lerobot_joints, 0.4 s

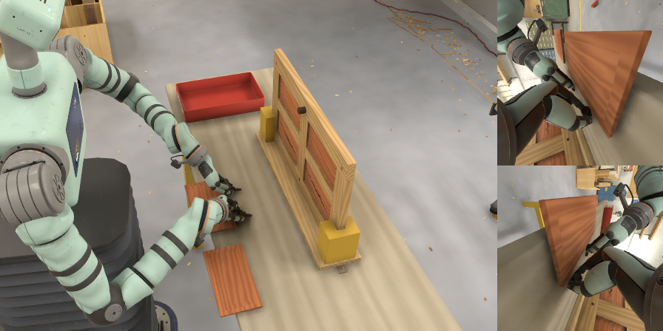R joints 15 13 -31 105 51 -61 -61, 447 -6 15, 71 10 -69, -14 99 1, 5, tips 13 27 104, 13 51 106, 6 38 52. L joints 24 44 -53 118 23 -49 -8, 432 96 16, 71 10 -69, -14 99 0, 5, tips 13 -27 105, 13 -51 105, 6 -38 52. Torso joints 307. Base. Camera 335 -989 1075, 10 74 -67, 99 -14 0
{"right_j1.pos": 15.3, "right_j2.pos": 13.5, "right_j3.pos": -31.0, "right_j4.pos": 105.3, "right_j5.pos": 50.6, "right_j6.pos": -61.4, "right_j7.pos": -61.3, "right_grip.pos": 6, "right_thumb_x.pos": 13.2, "right_thumb_y.pos": 26.9, "right_thumb_z.pos": 104.4, "right_index_x.pos": 12.9, "right_index_y.pos": 51.3, "right_index_z.pos": 105.8, "right_middle_x.pos": 5.7, "right_middle_y.pos": 38.0, "right_middle_z.pos": 52.2, "left_j1.pos": 23.8, "left_j2.pos": 43.7, "left_j3.pos": -52.6, "left_j4.pos": 117.6, "left_j5.pos": 22.7, "left_j6.pos": -48.5, "left_j7.pos": -8.4, "left_grip.pos": 6, "left_thumb_x.pos": 12.6, "left_thumb_y.pos": -27.0, "left_thumb_z.pos": 104.5, "left_index_x.pos": 13.4, "left_index_y.pos": -51.3, "left_index_z.pos": 104.7, "left_middle_x.pos": 5.6, "left_middle_y.pos": -37.8, "left_middle_z.pos": 52.1, "t1.pos": 307.2, "forward.pos": 0.0, "left.pos": 0.0, "turn_left.pos": 0.0}

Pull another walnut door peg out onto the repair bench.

{"right_j1.pos": 15.3, "right_j2.pos": 13.5, "right_j3.pos": -31.0, "right_j4.pos": 105.3, "right_j5.pos": 50.7, "right_j6.pos": -61.3, "right_j7.pos": -61.4, "right_grip.pos": 0, "right_thumb_x.pos": 14.1, "right_thumb_y.pos": 35.0, "right_thumb_z.pos": 102.3, "right_index_x.pos": 14.0, "right_index_y.pos": 42.3, "right_index_z.pos": 103.0, "right_middle_x.pos": 5.7, "right_middle_y.pos": 38.0, "right_middle_z.pos": 52.2, "left_j1.pos": 23.7, "left_j2.pos": 43.8, "left_j3.pos": -52.6, "left_j4.pos": 117.5, "left_j5.pos": 22.7, "left_j6.pos": -48.3, "left_j7.pos": -8.5, "left_grip.pos": 0, "left_thumb_x.pos": 13.4, "left_thumb_y.pos": -35.1, "left_thumb_z.pos": 102.5, "left_index_x.pos": 14.5, "left_index_y.pos": -43.7, "left_index_z.pos": 102.3, "left_middle_x.pos": 5.5, "left_middle_y.pos": -37.9, "left_middle_z.pos": 53.0, "t1.pos": 307.3, "forward.pos": -0.1, "left.pos": 0.0, "turn_left.pos": 0.0}
